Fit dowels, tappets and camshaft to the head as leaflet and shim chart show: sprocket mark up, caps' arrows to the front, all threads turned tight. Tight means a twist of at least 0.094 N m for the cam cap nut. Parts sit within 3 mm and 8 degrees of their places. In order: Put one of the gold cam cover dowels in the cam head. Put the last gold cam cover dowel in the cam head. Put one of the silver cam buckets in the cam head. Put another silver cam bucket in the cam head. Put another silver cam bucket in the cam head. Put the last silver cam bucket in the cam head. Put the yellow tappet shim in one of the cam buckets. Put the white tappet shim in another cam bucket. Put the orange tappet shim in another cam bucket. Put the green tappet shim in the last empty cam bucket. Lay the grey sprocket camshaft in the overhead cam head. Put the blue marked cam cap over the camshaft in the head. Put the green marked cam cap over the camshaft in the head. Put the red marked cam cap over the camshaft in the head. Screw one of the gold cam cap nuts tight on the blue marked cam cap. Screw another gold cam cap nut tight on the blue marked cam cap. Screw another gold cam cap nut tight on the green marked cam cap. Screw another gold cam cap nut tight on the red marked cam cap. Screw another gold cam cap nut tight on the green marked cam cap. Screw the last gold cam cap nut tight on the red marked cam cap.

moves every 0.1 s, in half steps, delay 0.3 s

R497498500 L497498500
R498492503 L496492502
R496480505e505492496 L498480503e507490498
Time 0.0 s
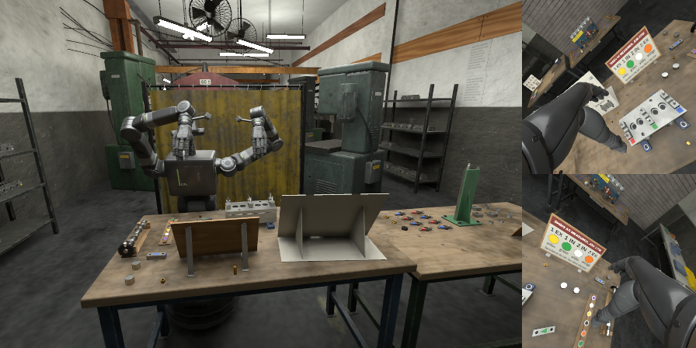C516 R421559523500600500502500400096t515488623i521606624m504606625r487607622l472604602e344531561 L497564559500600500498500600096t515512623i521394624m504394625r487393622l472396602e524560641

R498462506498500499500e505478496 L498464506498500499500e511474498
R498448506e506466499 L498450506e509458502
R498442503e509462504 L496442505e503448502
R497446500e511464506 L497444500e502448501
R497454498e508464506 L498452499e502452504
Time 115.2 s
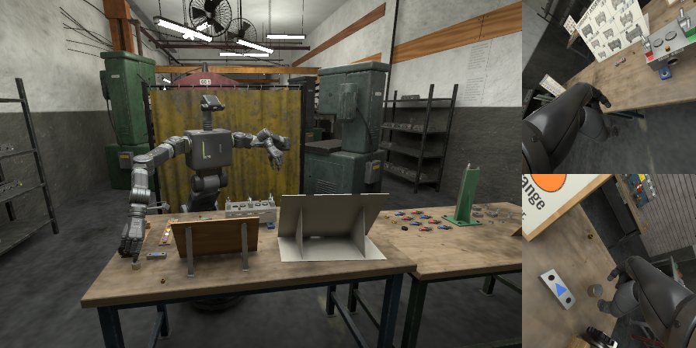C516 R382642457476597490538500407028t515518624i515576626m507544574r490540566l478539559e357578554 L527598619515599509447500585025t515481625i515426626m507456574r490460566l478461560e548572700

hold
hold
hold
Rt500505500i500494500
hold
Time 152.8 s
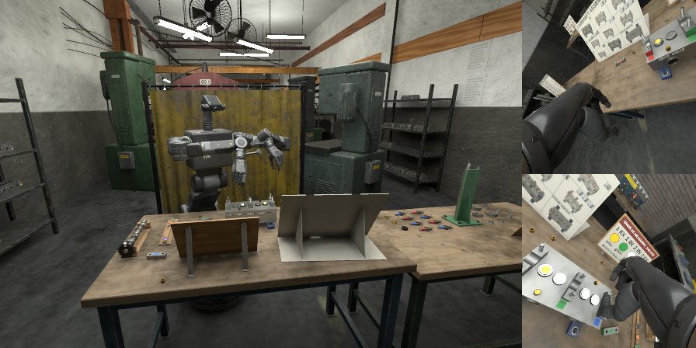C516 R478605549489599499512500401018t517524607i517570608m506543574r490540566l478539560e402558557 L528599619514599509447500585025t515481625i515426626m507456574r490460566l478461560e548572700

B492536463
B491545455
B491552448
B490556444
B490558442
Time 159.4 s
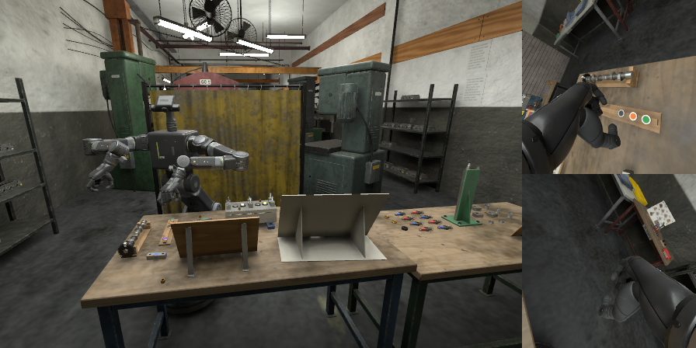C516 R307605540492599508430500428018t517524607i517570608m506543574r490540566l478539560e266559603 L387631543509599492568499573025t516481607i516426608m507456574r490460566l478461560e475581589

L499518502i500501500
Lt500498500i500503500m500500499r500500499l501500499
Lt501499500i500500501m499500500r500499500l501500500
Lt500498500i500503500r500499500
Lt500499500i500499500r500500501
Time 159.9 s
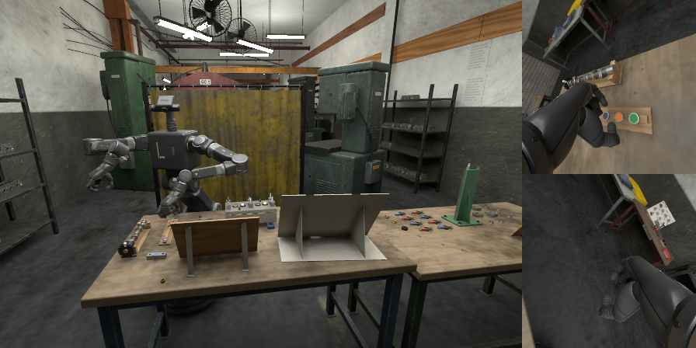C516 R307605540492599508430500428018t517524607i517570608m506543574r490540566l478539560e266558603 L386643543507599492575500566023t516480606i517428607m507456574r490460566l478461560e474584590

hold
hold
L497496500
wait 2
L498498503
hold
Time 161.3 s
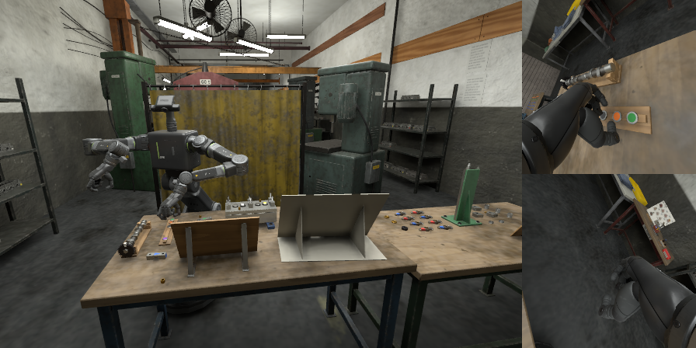C516 R307605540492599508430500428018t517524607i517570608m506543574r490540566l478539560e266559603 L386647543507599492576500565020t516477606i517428608m506456574r490460566l479461560e474585590

L500508503
hold
hold
L499498502t501498500i500503500
Lt501495500i500505500
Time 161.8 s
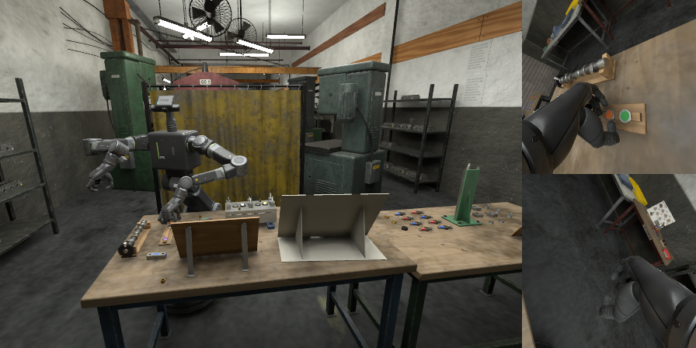C516 R307604540492599508430500428018t517524607i517570608m506543574r490540566l478539560e266559603 L386652543507599492576500565020t516477606i517428608m506456574r490460566l479461560e473587590

hold
Li501505500
Li500505500
Lt500499500i500505500
Lt500498500i500505500
Li500501500
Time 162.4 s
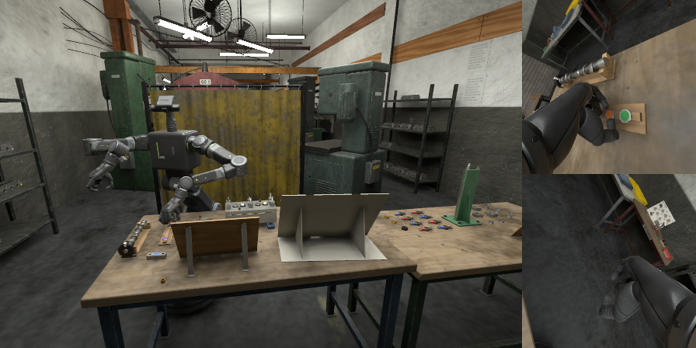C516 R307605540492599508430500428018t517524607i517570608m506543574r490540566l478539560e266559603 L386652543507599492576500565012t517472606i518435608m506456574r490460566l479461560e473587590

Lt500499499i500502499r500500499
Lt501497498i501504497m501500497r500500497l500500498
Li501504498l500500497
Lt500496498i501505498m500500497r500500497
Lm500500497r500500497l501500497
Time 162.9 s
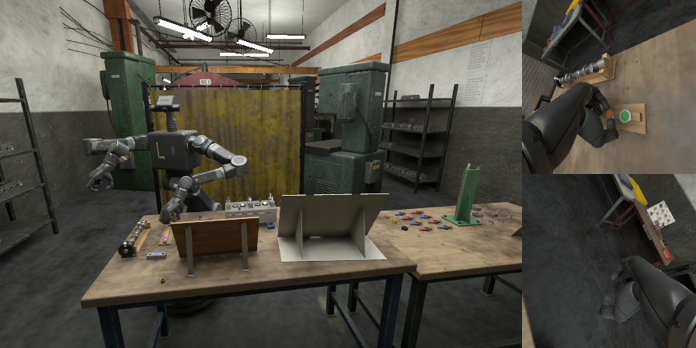C516 R307605540492599508430500428018t517524607i517570608m506543574r490540566l478539560e266559603 L386652543507599492576500565010t517472606i518437608m506456573r490460565l479461559e473587590

Lm500500497r500500497
Lm500500497r500500497l500499498
hold
L499492502m500500497r500499498l500499498
L498484503
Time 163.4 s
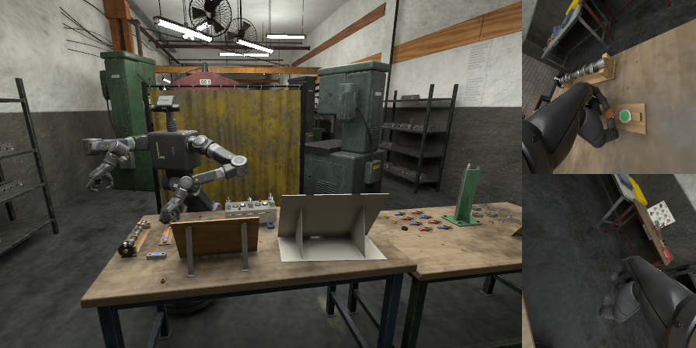C516 R307605540492599508430500428018t517524607i517570608m506543574r490540566l478539560e266559603 L386651543507599492576500565010t518471607i518436608m506456568r491460561l479461555e473587590

L500466503
L503450502500498500500m500499499r499499499l500499499
L516430502500494500500
L532412504500488500500
L558406506500480500500
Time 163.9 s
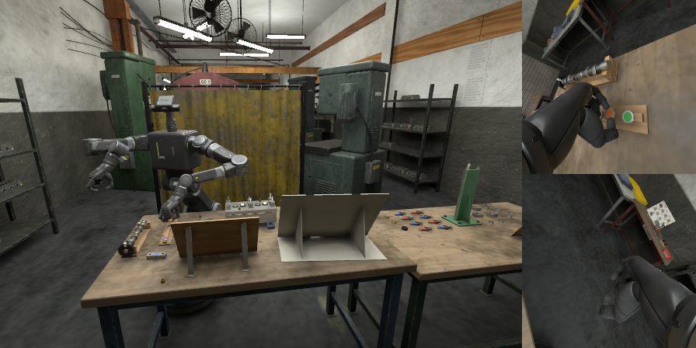C516 R307605540492599508430500428018t517524607i517570608m506543574r490540566l478539560e266559603 L386646543507599492575500566010t518471607i518436608m506456565r490459558l479460553e474585590

L578410509500474500500
L593424510501468498500
L603438510501464498500
L607450508500464500500
L610458508500462500500
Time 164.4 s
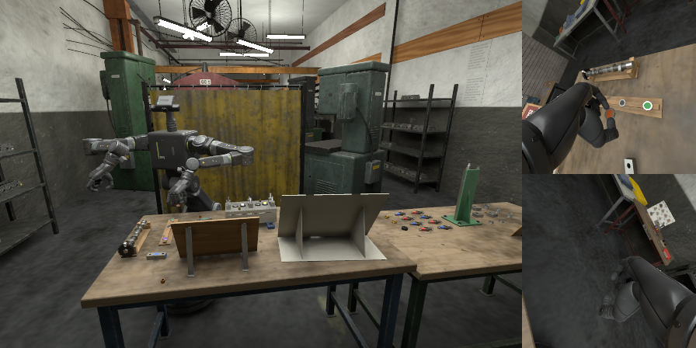C516 R307605540492599508430500428018t517524607i517570608m506543574r490540566l478539560e266559603 L400626544508599493564501577010t518471607i518436608m506455564r490459558l479459552e482573597

L614466508501462498500
L616474510501462498500e513444585
L616480510500460500500e509452584
L614484508500460500500
L616492510501460498500
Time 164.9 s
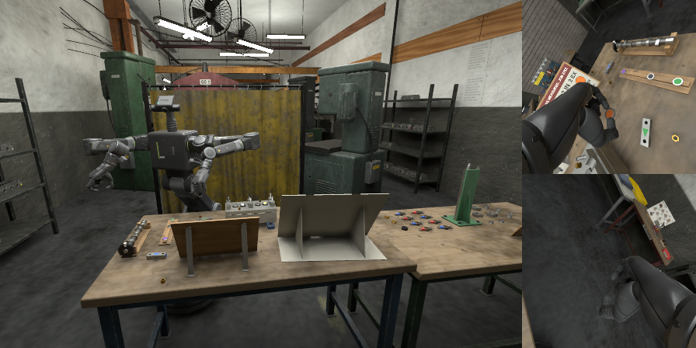C516 R307604540493599508430500428018t517524607i517570608m506543574r490540566l478539560e266559603 L432615546510599497532500595010t518471607i518436608m506455564r490459558l479459552e492552624

L616498510500462497500
L607504508498464499500
L591510506500468500500
L562528504501478498500
L530550503501490498500
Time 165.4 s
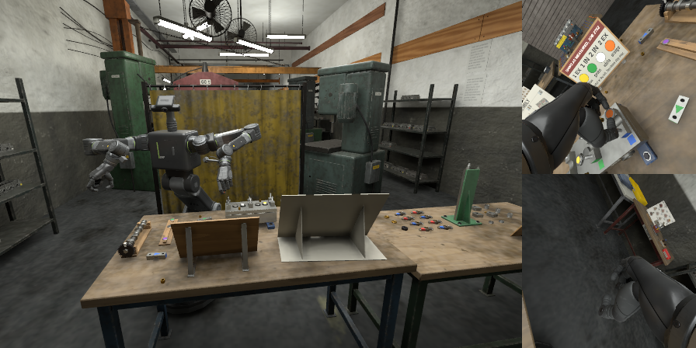C516 R307604540492599508430500428018t517524607i517570608m506543574r490540566l478539560e266559603 L461614548510599500498500600010t518471607i518436608m506455564r490459558l479459552e491543640

L507558500
L498548499
L497530500
L498512503
hold
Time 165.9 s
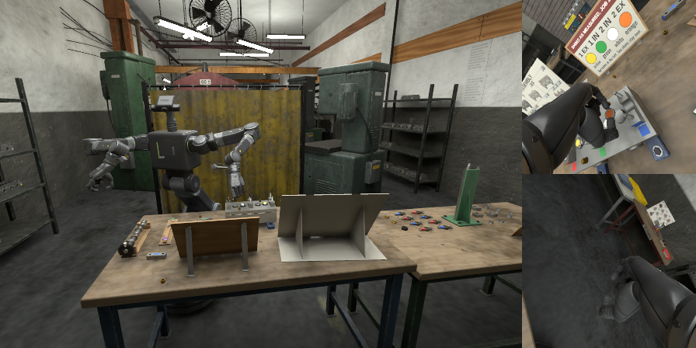C516 R307604540492599508430500428018t517524607i517570608m506543574r490540566l478539560e266559603 L470625549510599502488499599010t518471607i518436608m506455564r490459558l479459552e492544638

hold
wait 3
L498498499
hold
hold
hold
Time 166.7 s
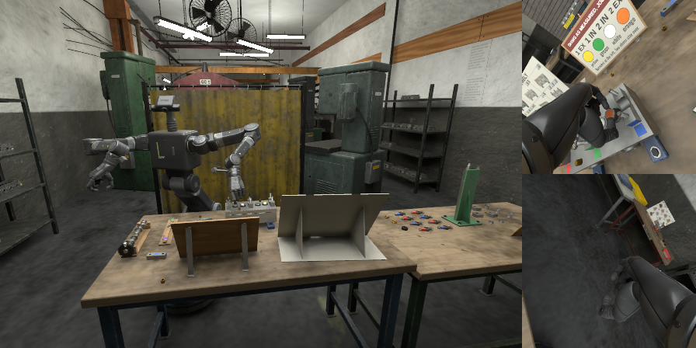C516 R307604540492599508430500428018t517524607i517570608m506543574r490540566l478539560e266559603 L470627549510599502488500599010t518471607i518436608m506455564r490459558l479459552e492545637

L497500500
L499504502
L499506502
L499506502
L499506502
L500504500
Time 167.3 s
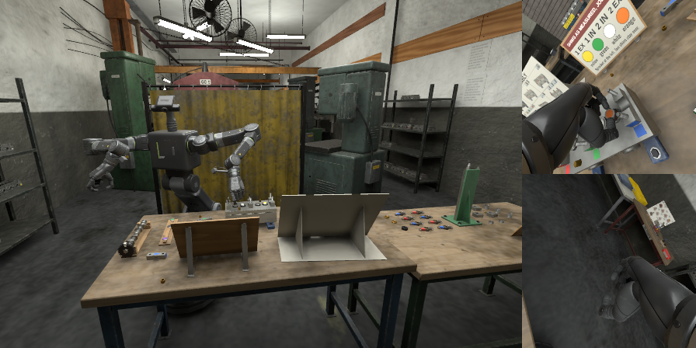C516 R307604540492599508430500428018t517524607i517570608m506543574r490540566l478539560e266559603 L470628549510599502488500599010t518471607i518436608m506455564r490459558l479459552e492545637

hold
L499500502
hold
L497500500
L497500500
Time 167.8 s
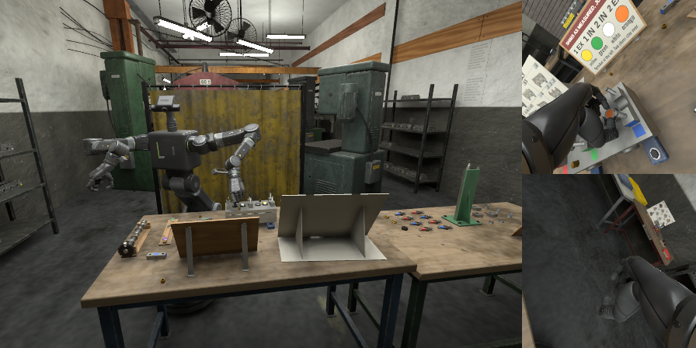C516 R307604540492599508430500428018t517524607i517570608m506543574r490540566l478539560e266559603 L470629548510599502488500599010t518471607i518436608m506455564r490459558l479459552e492545636

hold
L499500502
hold
hold
hold
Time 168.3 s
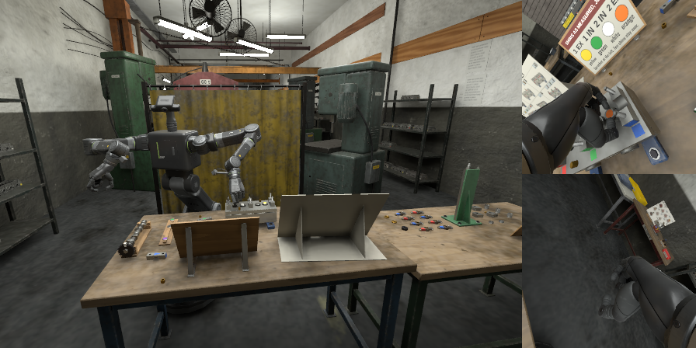C516 R307604540492599508430500428018t517524607i517570608m506543574r490540566l478539560e266559603 L470630549510599502488500599010t518471607i518436608m506455564r490459558l479459552e492546636

Lt500499499i501503499
L497496500t500500499i500501500
Lt500501500i500499500e502508504
Lt500502500i500498500
L499494502t500503501i500497500
L499488502t499505500i499494499m500501504r500500502l500501502
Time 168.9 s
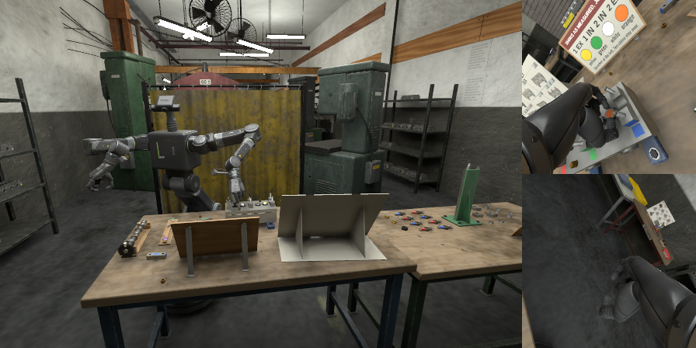C516 R307604540492599508430500428018t517524607i517570608m506543574r490540566l478539560e266559603 L470630549511599502488500599011t518471606i518436609m506455564r490459558l479459552e492546636

L499480502t499503500m500500506r500500504
L497476500m500500506r500501503l500502505
L499476502m500500505r500500502
L499480502m500501504r500500502l500500503
Li500501500r500500502l501500502
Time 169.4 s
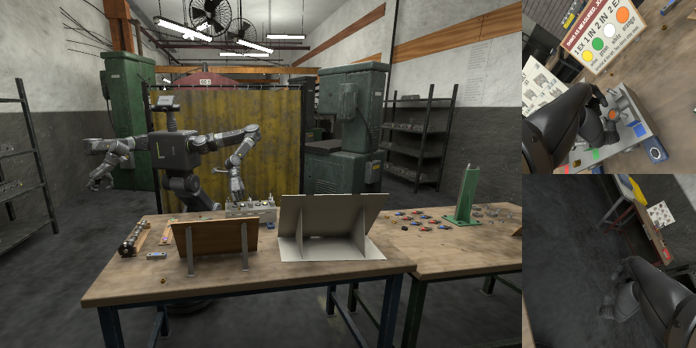C516 R307604540492599508430500428018t517524607i517570608m506543574r490540566l478539560e266559603 L470627549510599502488500599018t517476606i517430607m506456570r490459561l478460555e492546637

L497494500r500500502
Lm500500501r500500502l501500502
Lr500500502l500500501
hold
L497490500r500501501
L496476499
L480456493500506500500t500502500i500498500
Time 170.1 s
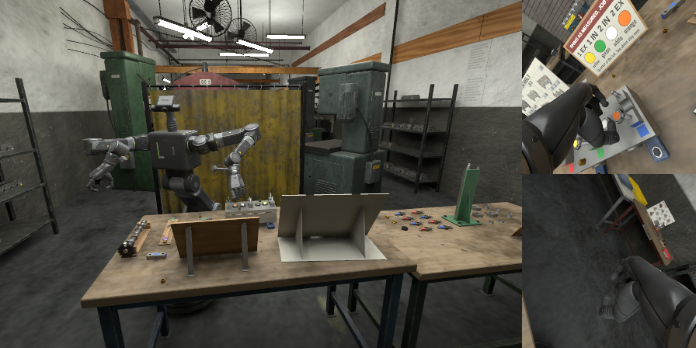C516 R307604540492599508430500428018t517524607i517570608m506543574r490540566l478539560e266559603 L470624549510599502488500599018t517476607i517430607m506457574r490459565l479461559e492545638

L456440482498518499500
L428440473498530499500
L405452466500538500500
L388470468502544501500
L379484474500546500500
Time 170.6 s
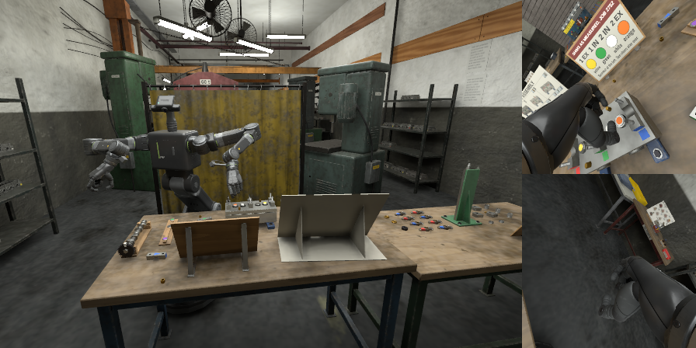C516 R308604540492599508430500428018t517524607i517570608m506543574r490540566l478539560e266559603 L466617547511599501493500600020t517477607i517429607m506456574r490460566l478461560e492544638

L375496486499544502500
L373506499499542502500
L373516512499540502500
L373522522500538500500
L376532529500536500500
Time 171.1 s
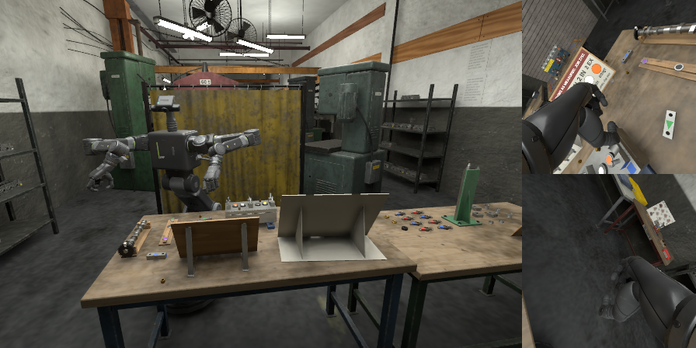C516 R307605540492599508430500428018t517524607i517570608m506543574r490540566l478539560e266559603 L435610540510599496533500594020t517478607i517428607m506456574r490460566l478461560e491554620

L378540533499536502500
L382554536499532502500
L388568538500530500500e456566429
L406580535500524500500
L434590525500518500500
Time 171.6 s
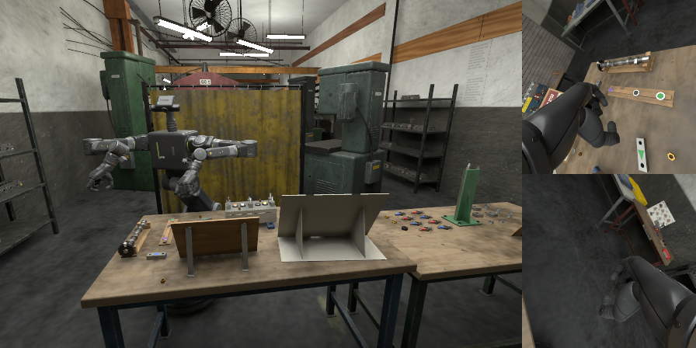C516 R307604540492599508430500428018t517524607i517570608m506543574r490540566l478539560e266559603 L403619546508599493563500578020t517478607i517428607m506456574r490460566l478461560e484570601

L460586517500512500500
L481564508
L494536505
hold
hold
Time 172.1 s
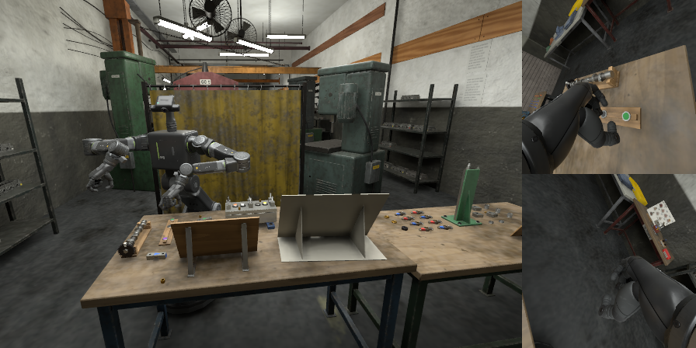C516 R307605540492599508430500428018t517524607i517570608m506543574r490540566l478539560e266559603 L385640552507599492575500566020t517478607i517428607m506456574r490460566l478461560e475584591

hold
hold
hold
L500498503
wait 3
L498508503
L498520503
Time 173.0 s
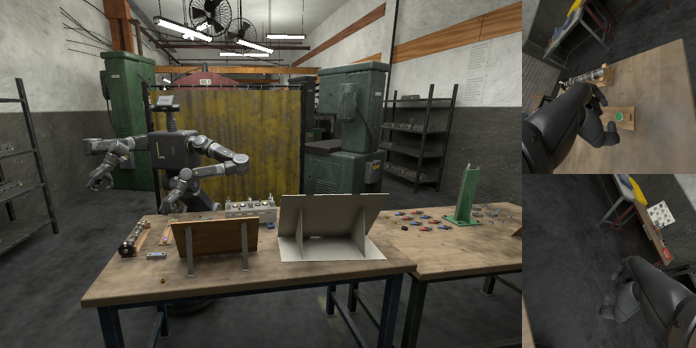C516 R307605540492599508430500428018t517524607i517570608m506543574r490540566l478539560e266559603 L385643552507599492575500566020t517478607i517428607m506456574r490460566l478461560e475585592

L499530502
L500532500
L500526503
L499518504
hold
L499502502
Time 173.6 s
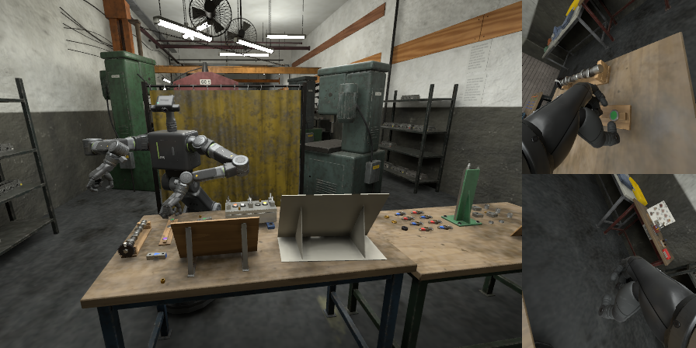C516 R307605540492599508430500428018t517524607i517570608m506543574r490540566l478539560e266559603 L385650552507599492575500566020t517478607i517428607m506456574r490460566l478461560e475588592

hold
Lt500495500i500505500
hold
Lt501496500i501505500
Li501505500
Lt500499500i500505500
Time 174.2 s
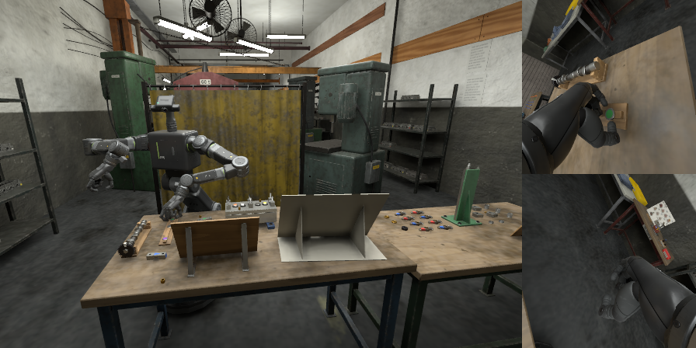C516 R307605540492599508430500428018t517524607i517570608m506543574r490540566l478539560e266559603 L385652552507599492575500566017t517475607i517431608m506456574r490460566l478461560e475588592

Lt500498500i500505500
Lt500497500i500505500
Lt500500499i500501499
Lt500497498i500503498m500500498r500499498l500500498
Li501503498m500500497r500500497l501500497
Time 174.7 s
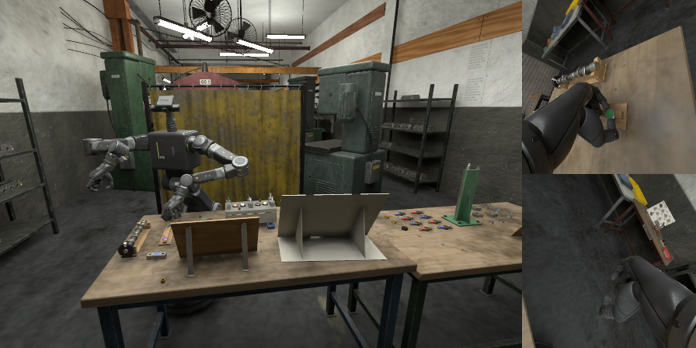C516 R307605540492599508430500428018t517524607i517570608m506543574r490540566l478539560e266559603 L385651552507599492575500566010t517473607i518438608m506457574r490460566l478461559e475588592

Lt501496498i501505498m500500497r500500497
Lt500497498m500500497r500500497l501499497
Lm500500497r500500497
Lm500500497r500500497l500500498
Lm500500497r500500497l500500498
L499496502
L499488502m500500497r500499498l500499499
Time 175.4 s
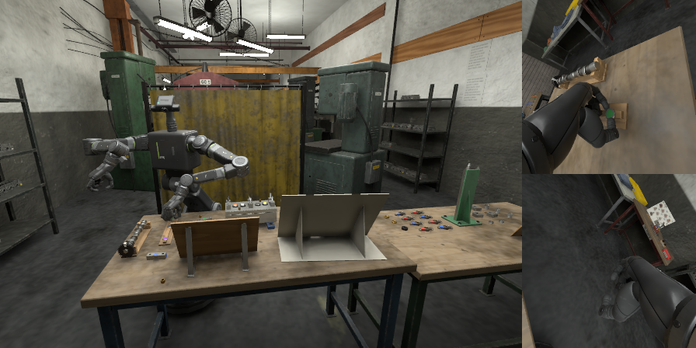C516 R307605540492599508430500428018t517524607i517570608m506543574r490540566l478539560e266559603 L385651552507599492575500566010t518471607i518437608m506456569r490460561l479460555e475588592

L499476502
L502454501
L507434500m500499499r500498499l500499499
L526410495499494502500
L549392492500490500500
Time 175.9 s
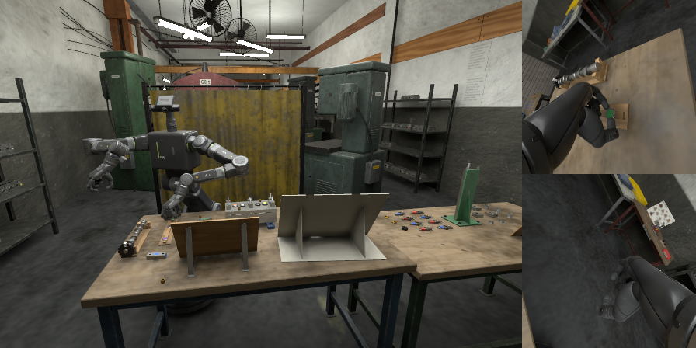C516 R307605540492599508430500428018t517524607i517570608m506543574r490540566l478539560e266559603 L385649552507599492575500566010t518471607i518437608m507456565r490459558l478460553e475586592

L575392487500484500500
L593402483500482500500
L607418478500478500500
L615430477501476498500
L621442479501474498500
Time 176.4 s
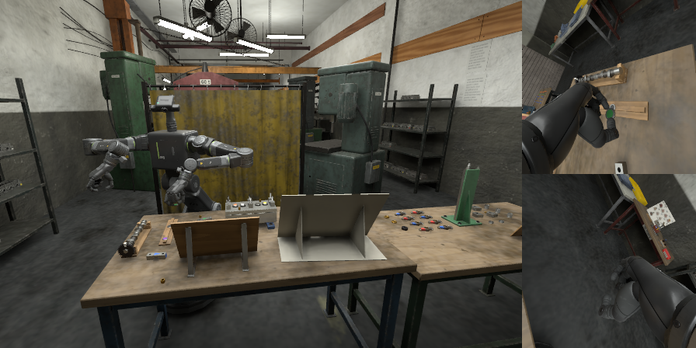C516 R307605540493599508430500428018t517524607i517570608m506543574r490540566l478539560e266559603 L397625549507599492569501572010t518471607i518437608m506455564r490457557l478459552e485569602

L626450482500472500500e520438590
L628458486500472500500
L631466489500470500500
L632474494500468500500
L631482499500468500500
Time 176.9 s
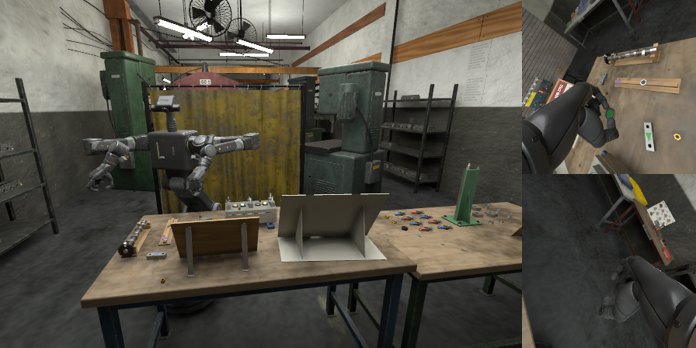C516 R307604540493599508430500428018t517524607i517570608m506543574r490540566l478539560e266559603 L425610544509599494553500585010t518471607i518437608m506455564r490457557l478459552e491554620

L631490506501466498500
L629496512501466498500e496480552
L627506521500464497500
L625518527498464499500
L618536534500466500500
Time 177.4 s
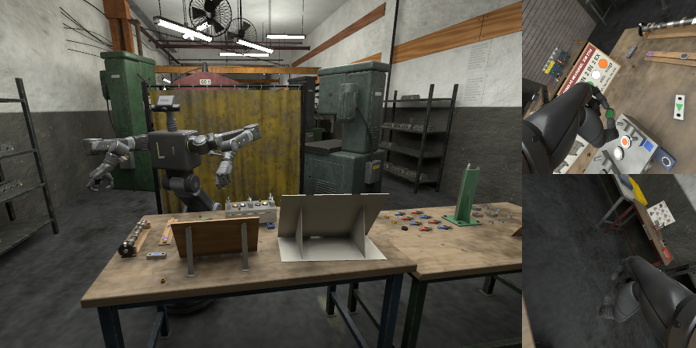C516 R307604540492599508430500428018t517524607i517570608m506543574r490540566l478539560e266558603 L462605543509600497525500597010t518471607i518437608m506455564r490457557l478459552e491543641

L609552535500468500500
L586568529500474497500
L560576520500480497500
L529566512
L509546504
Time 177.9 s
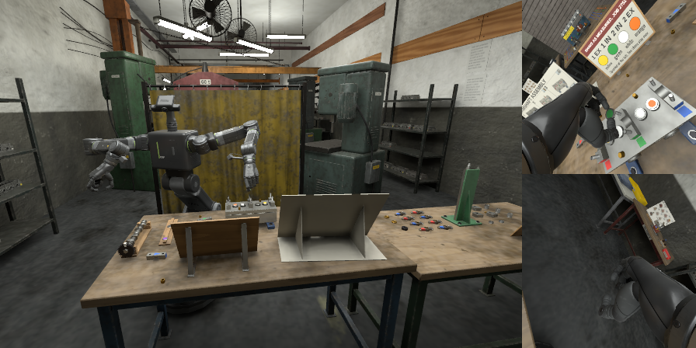C516 R307604540492599508430500428018t517524607i517570608m506543574r490540566l478539560e266558603 L493614550509600500495500600010t518471607i518437608m506455564r490457557l478459552e490540648

L499522502
hold
hold
L497498500500498500500
hold
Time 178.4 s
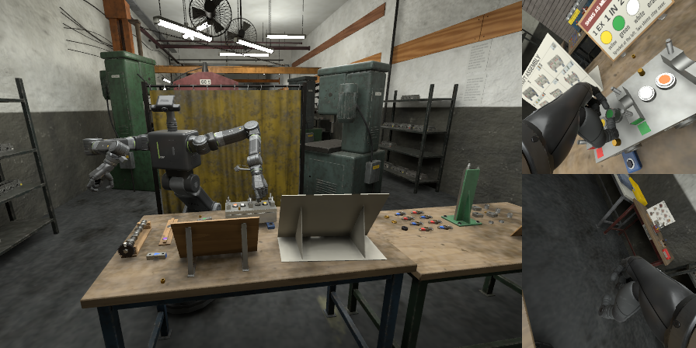C516 R307604540492599508430500428018t517524607i517570608m506543574r490540566l478539560e266558603 L499627552510599501489501599010t518471607i518437608m506455564r490457557l478459552e491542645

hold
hold
L497496500
hold
L496496499
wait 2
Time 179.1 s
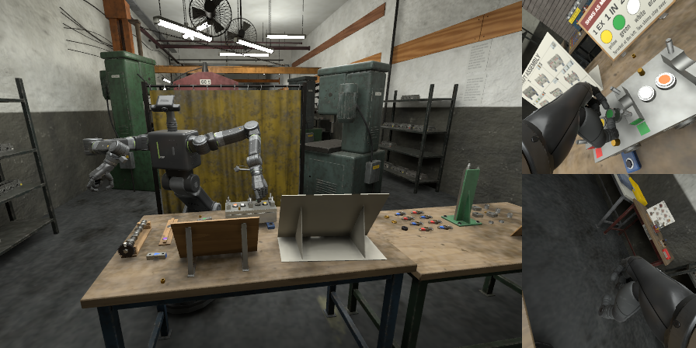C516 R307604540492599508430500428018t517524607i517570608m506543574r490540566l478539560e266558603 L499627552510599501488501599010t518471607i518437608m506455564r490457557l478459552e491542645

hold
L498500499
L500504500
L499508502
L499508502e502512497
L497506500
L497502500
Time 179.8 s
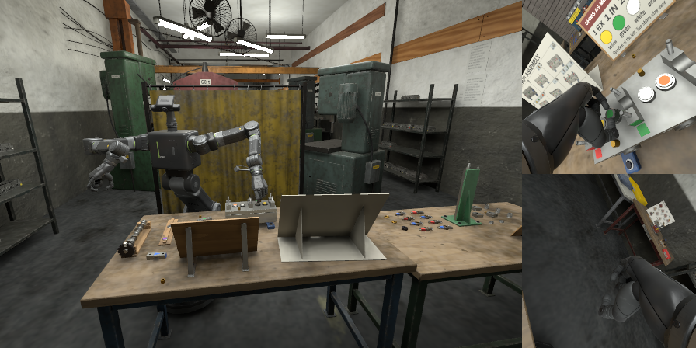C516 R307604540492599508430500428018t517524607i517570608m506543574r490540566l478539560e266558603 L499627552510599501488501599010t518471607i518437608m506455564r490457557l478459552e491542645

L497502500
Lt499498499i501506497
hold
L499500502
hold
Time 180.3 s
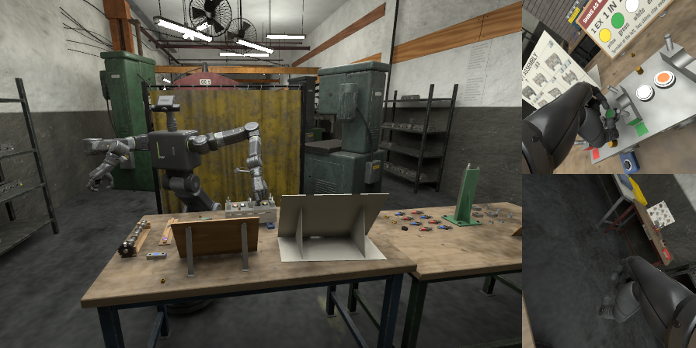C516 R308604540492599508430500428018t517524607i517570608m506543574r490540566l478539560e266559603 L499629552510599501488501599010t518471607i518437608m506455564r490457557l478459552e491544645

L497500500
hold
hold
hold
Lt500499499i501503499
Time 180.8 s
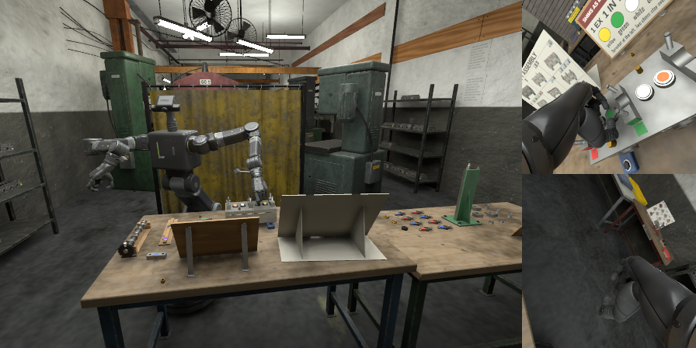C516 R307604540492599508430500428018t517524607i517570608m506543574r490540566l478539560e266559603 L499630552510599501488501599010t517471607i518437608m506455564r490457557l478459552e491544644

Lt500499500i500501500
Lt500501500i500499500
L497496500t500502500i500498500
L497492500t500503500i500497500
L499488502t499505500i499494500m500501504r500502503l501502502
L499482502t500503499m500501507r500502504l501502503
L499476502m500501507r500501504l500501502
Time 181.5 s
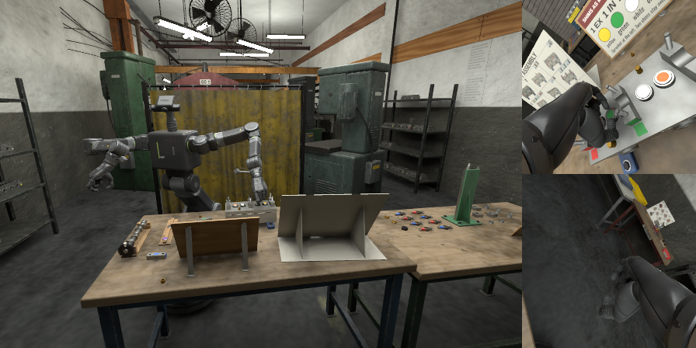C516 R307604540492599508430500428018t517524607i517570608m506543574r490540566l478539560e266559603 L499630552510599501488501599012t517473607i518435608m506455564r490457557l478459552e491544645

L497476500m500500505l500499504
L497480500m500500503r500500502l500500503
Lr500500502l500500503
Lm500500501r500500502
Lr500500502l500500501
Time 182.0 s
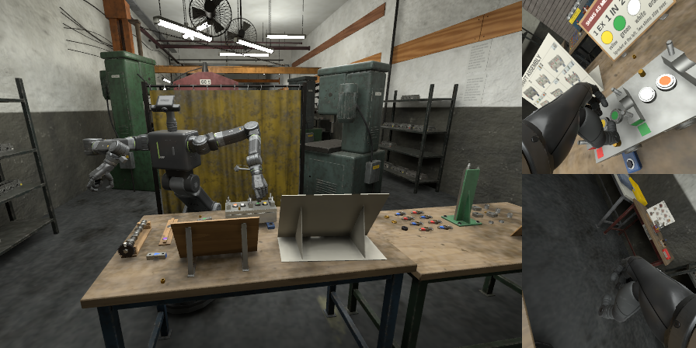C516 R307604540492599508430500428018t517524607i517570608m506543574r490540566l478539560e266559603 L499625552510599501488501599018t517476606i517430608m506457573r490459562l478460556e491542646

Lr500500502l500500501
hold
Lr500501501
Lt500497500i500503500l501501501
L500504500t500495500i500505500
L502510501i501505500
Lt500497500i501505500
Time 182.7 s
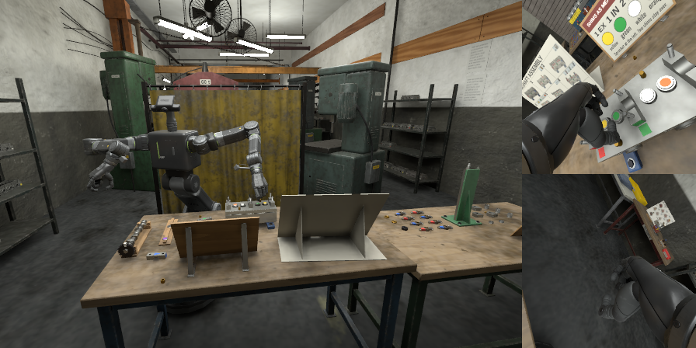C516 R308604540492599508430500428018t517524607i517570608m506543574r490540566l478539560e266559603 L499624552510599501488501599017t517476606i517431608m506457574r490460566l478461559e491542646

Li501505500
L499498502t500498500i500505500
Lt500497500i500505500
Lt500497500i500505500
Lt500496500i501505500
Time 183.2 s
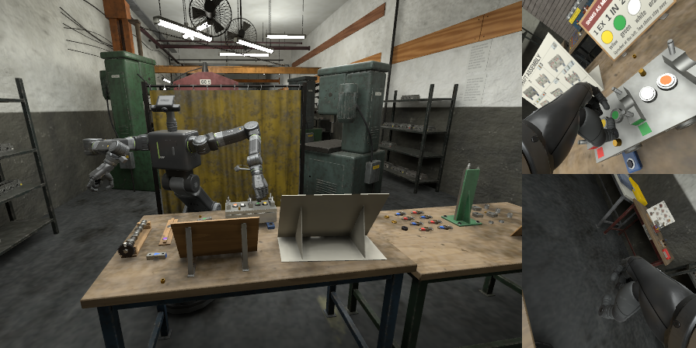C516 R308604540492599508430500428018t517524607i517570608m506543574r490540566l478539560e266559603 L500626552510599501488501599007t517470606i518439608m506457574r490460566l479461560e491542646

Li501506500
Lt501496500i501506499
Lt500497500
L497498500t500497500
L497502500t500497500
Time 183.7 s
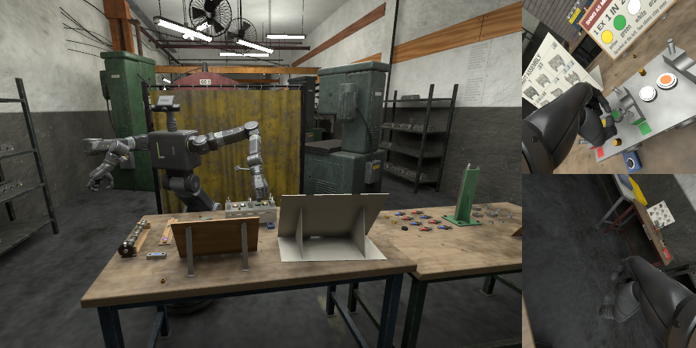C516 R307604540492599508430500428018t517524607i517570608m506543574r490540566l478539560e266559603 L500626552510599501488501599000t517466607i519446608m507457574r490460566l479461560e491542646

L497508500t500496500
L497510500t500495500
L497508500t500499499
L497506500t500498498i500503499m500500499r500499499l500499499
L497504500m500500497r500500497l500500498
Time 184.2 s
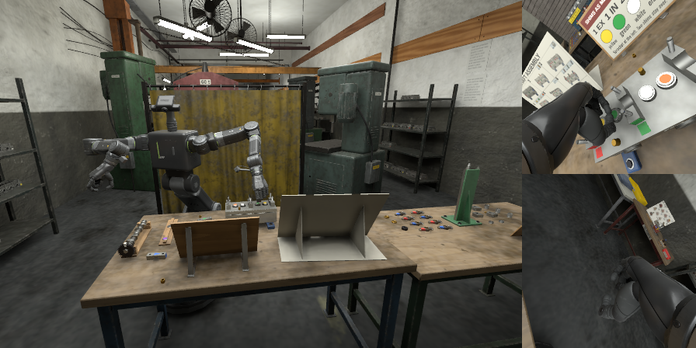C516 R307604540492599508430500428018t517524607i517570608m506543574r490540566l478539560e266559603 L500628552510599501488501599000t517461607i519449608m507457574r490460566l479461560e491543645

L497502500m500500497l500500497
L497502500m500500497r500500497
L499502502m500500497l500499498
L500502500r499499498l500499498
L500502500
